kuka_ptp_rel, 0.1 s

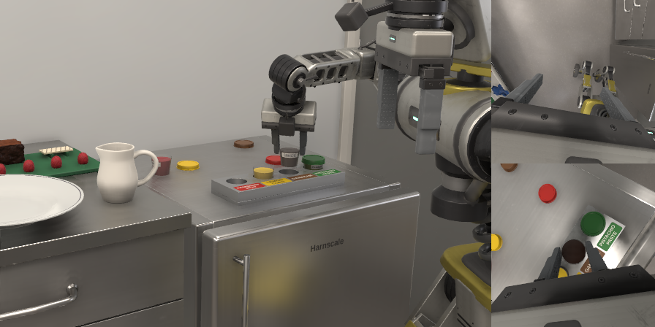R joints 77 106 -75 139 -104 113 -40, 205 -468 85, -17 -46 -87, -94 35 0, 45. L joints 12 132 22 113 -37 100 -148, 271 299 310, 0 0 -100, 0 -100 0, 110. Torso joints 345. Base. Camera 632 1137 516, -19 -94 -27, -98 19 3

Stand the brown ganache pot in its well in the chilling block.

R: PTP_REL {A1 -1.42, A2 -0.10, A3 -1.24, A4 -0.02, A5 -1.49, A6 -1.84, A7 0.78}
R: GRIP(42.6)
L: PTP_REL {A1 -0.01, A2 0.05, A3 0.04, A4 -0.04, A5 0.05, A6 0.02, A7 0.00}
